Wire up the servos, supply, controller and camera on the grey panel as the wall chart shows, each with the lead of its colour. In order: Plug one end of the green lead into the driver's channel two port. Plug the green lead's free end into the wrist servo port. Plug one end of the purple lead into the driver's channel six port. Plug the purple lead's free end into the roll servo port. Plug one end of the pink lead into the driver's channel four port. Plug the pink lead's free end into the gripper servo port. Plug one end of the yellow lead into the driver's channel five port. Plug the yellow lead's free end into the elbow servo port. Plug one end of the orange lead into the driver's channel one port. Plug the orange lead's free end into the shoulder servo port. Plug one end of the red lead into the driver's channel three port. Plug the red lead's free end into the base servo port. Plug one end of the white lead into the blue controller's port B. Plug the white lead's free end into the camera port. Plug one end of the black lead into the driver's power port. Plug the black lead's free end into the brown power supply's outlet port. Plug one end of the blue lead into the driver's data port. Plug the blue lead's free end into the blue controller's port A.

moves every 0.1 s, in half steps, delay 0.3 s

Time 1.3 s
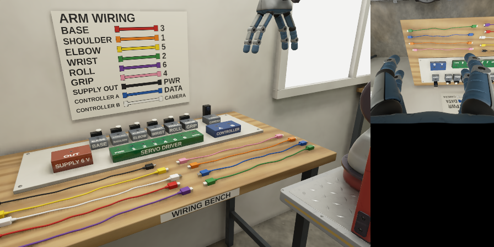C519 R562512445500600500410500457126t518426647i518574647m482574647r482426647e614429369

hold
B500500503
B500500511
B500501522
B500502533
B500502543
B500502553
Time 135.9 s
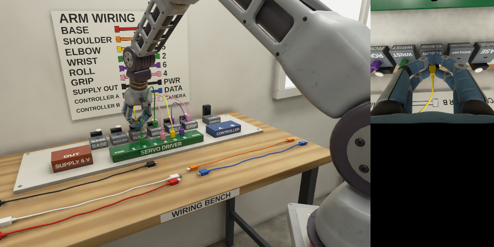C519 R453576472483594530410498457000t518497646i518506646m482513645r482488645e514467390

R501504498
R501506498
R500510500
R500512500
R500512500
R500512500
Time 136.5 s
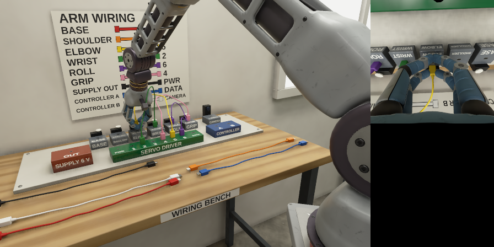C519 R453577472483594530410498457000t518497646i518506646m482513645r482488645e514467390

R500512500498500499500
R501510498495500497500
R502510496485500494500
R502510496476500489500
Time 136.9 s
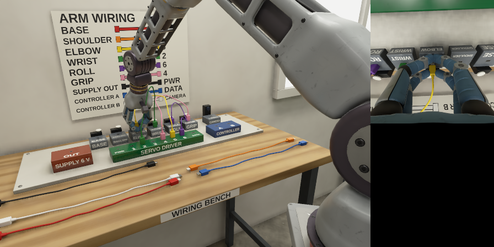C519 R453580472484594530410498457000t518497646i518506646m482513645r482488645e513469390

R502512496471500486500
R502514496473500487500
R502518496r500538475
R502520496493500496500
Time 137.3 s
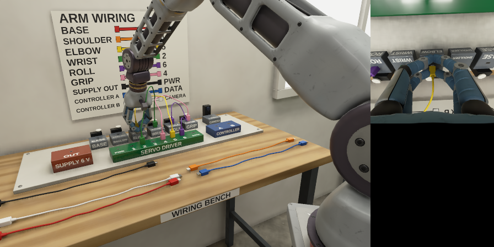C519 R454580471488597520410498457000t518497646i518506646m482513645r482488645e512471393

R502520496
R501522498
R501526498
R501528498
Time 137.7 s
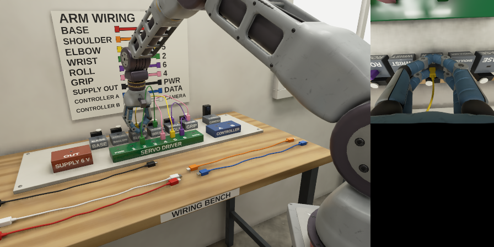C519 R454581471492599511410498457000t518497646i518506646m482513645r482488645e511477396

R501528498
R500500500500500500500
R500500500498500499500
R500502500496500498500
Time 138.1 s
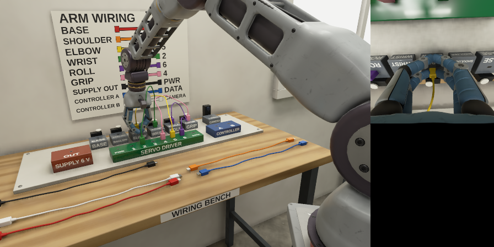C519 R454582471492599512410498457000t518497646i518506646m482513645r482489644e511477396

hold
hold
hold
R501504498498500499500i500462472m500461475
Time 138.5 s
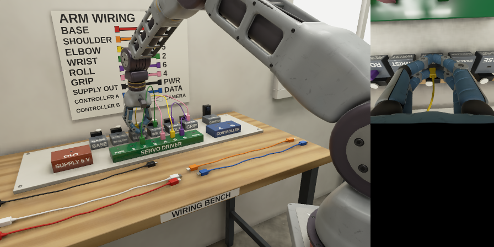C519 R454581471492599511410498457000t518497646i518506646m482513645r482488645e511477396

Rt500518488i500472481m500470483r500529484
Rt500500497i500493495m500488495r500510496
R501504498498500499500t500486501i500510501m500503501r500495502
Rt500486501i500512501m500505501r500493502
Ri500512502m500505501r500493502
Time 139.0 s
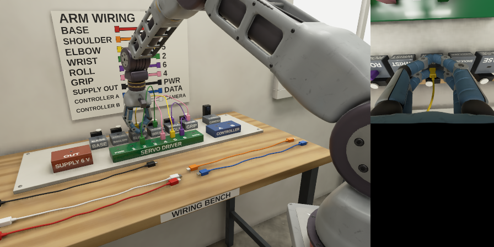C519 R454581471493599511410498457000t518497645i518506646m482514645r482488645e511477396

Rm500504501r500495501
Rm500501500r500498500
R501498498t500498500i500502500m500501500
R506498485
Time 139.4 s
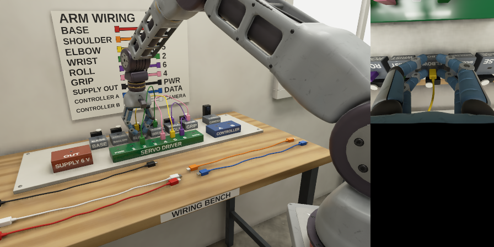C519 R454582470493599510410498457018t518482646i518517646m482518647r482482647e510477396

R510498469
R489496458
R462492456
R439478457
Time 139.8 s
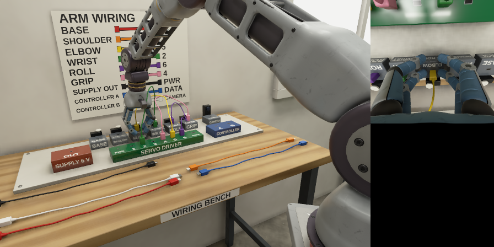C519 R455582468493599510410498457023t518480646i518519646m482520647r482481647e511476396

R434456466
R452426480
R480404496
R496388503
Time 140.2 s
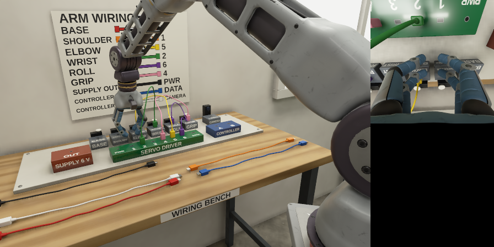C519 R447578460493599510410498457023t518480646i518519646m482520647r482481647e508473391

R501390503
R503388499497502501500
R506392497495504502500t500499500i500501500m500501500r500499500
R518402487486510504500
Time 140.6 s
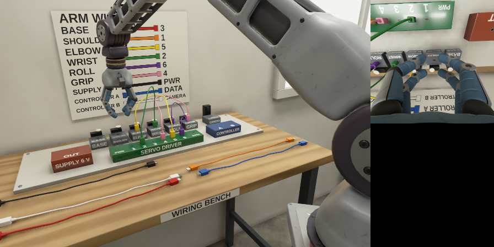C519 R442558458493599511409498458023t518480646i518519646m482520647r482481647e508469386

R530418478479518505500t500499500i500502500r500498500
R540446474474524506500m500501500
R543472471473526508500t500499500i500502500m500501500r500498500
R544490469471526507500m500501500
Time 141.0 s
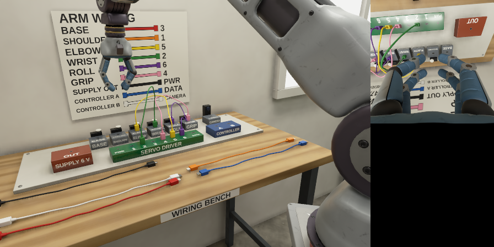C519 R445537457491599505407494463025t518479646i518520646m482520647r482480647e512463383

R544494469471526507500t500498500m500502500
R544502469471524507500m500501500
R545504468472524510500i500501500m500501500r500499500
R545508468472526510500
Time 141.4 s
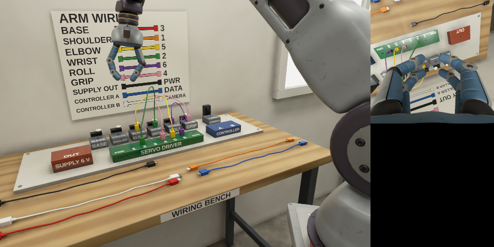C519 R453531450485598488403483483027t518479646i518522646m482521647r482478647e520458383

R547508469473526508500
R547512469471526507500
R548516467471526507500
R548518467470526509500
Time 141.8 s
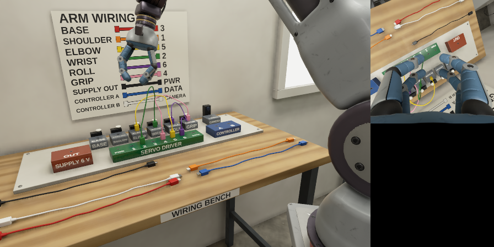C519 R462532443475593473403476505030t518477646i518523647m482522647r482477647e527453382

R548518467473524508500
R550524471473524508500
R550526471473526508500
R553532474471526507500
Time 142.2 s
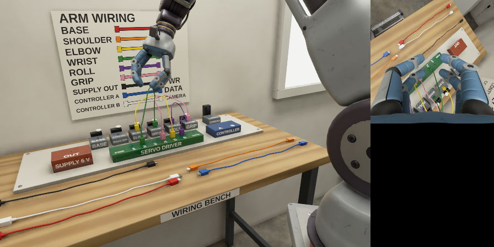C519 R472535435463584460408473528030t518477646i518523647m482523647r482477647e535449381

R553534474471526507500
R556540476472524510500
R558544477473524508500
R561550481473526508500
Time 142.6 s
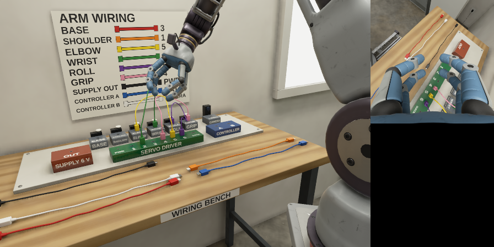C519 R482540429451573452417476550030t518477646i518523647m482523647r482477647e542447381

R560556483471526507500
R557564483471526507500
R553568483473524508500
R542576482475524509500
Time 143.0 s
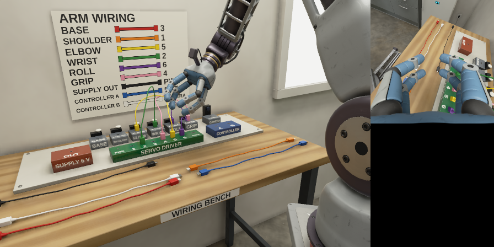C519 R494550424437560450429483569030t518477646i518523647m482523647r482477647e549449385

R528580481476522507500
R513574484479518505500
R501562487486514504500
R494546490492508502500
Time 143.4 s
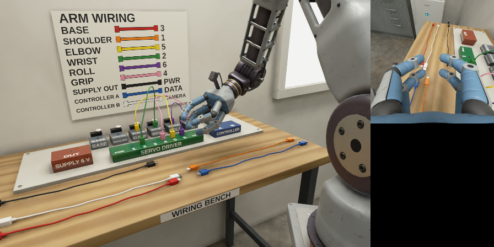C519 R504564420425545452444494582030t518477646i518523647m482523647r482477647e556455396

R492532493496504500500
R495516497498502499500
hold
hold
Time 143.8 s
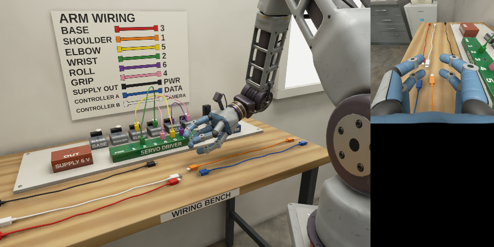C519 R504576418420539454451501587030t518477646i518523647m482523647r482477647e558465405

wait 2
R505508503t500503500i500497500m500496500r500504500
R511516504i500495499m500494499r500505499
R515524506t500513496i500481493m500480493r500519493
R517526507502500501500t500501500i500499500m500499500r500501500
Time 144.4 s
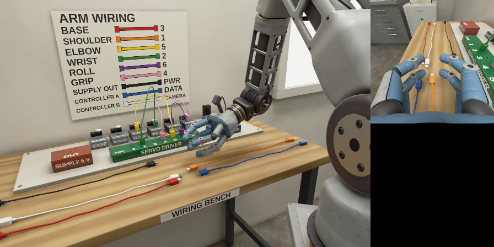C519 R503577418420539455451501587030t518477646i518523647m482523647r482477647e557466406

R516532509t500507498i500491497m500491497r500510497
R515536506t500495502i500508503m500509503r500492503
R507536504i500505502
R498530499
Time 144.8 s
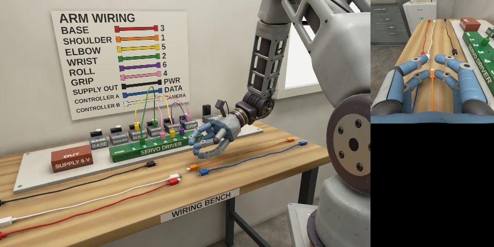C519 R506581419420539455451501587010t518486644i518511643m482510643r482489643e559469409

R488520493
R483508489
R483502489
R488500493
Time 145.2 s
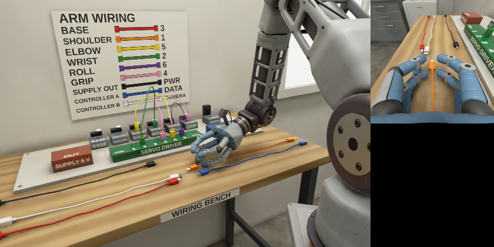C519 R508588419420539455451500587020t518481646i518518646m482518646r482482646e560475414

hold
hold
Rt500501500i500499500m500499500r500501500
R498500499t500504500i500496500m500496500r500504500
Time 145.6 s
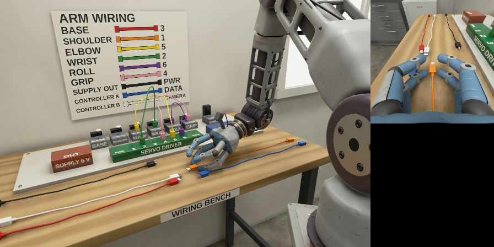C519 R504589417420539455451500587022t518481646i518519646m482519646r482481646e557475414

hold
R500500500t500504500i500496500m500496500r500504500
Rt500504500i500496500m500496500r500504500
Rt500504500i500496500m500495500r500504500
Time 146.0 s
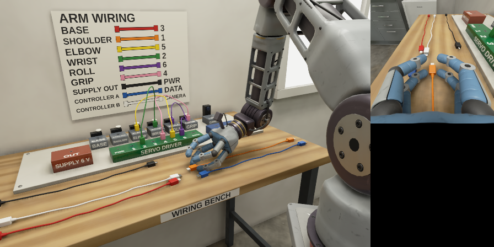C519 R504589417420539455451500587018t518483646i518517646m482517646r482483646e557475414

Rt500504500i500496500m500501500r500499500
Rt500504501i500496501m500501500
Rt500504500i500496500
Rt500505500i500495500
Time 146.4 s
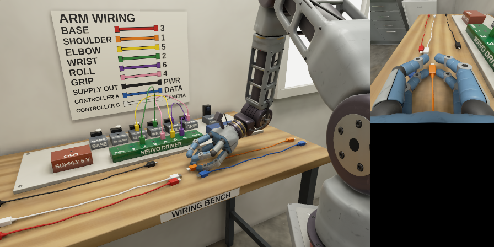C519 R504589417420539455451500587008t518488646i518512646m482515647r482485647e557475414

Rt500501499i500498499m500498499r500501499
Rt500508497i500488495m500486495r500513496
Rt500501500i500498500m500498500r500501500
Rt500503499i500494498m500494498r500505499
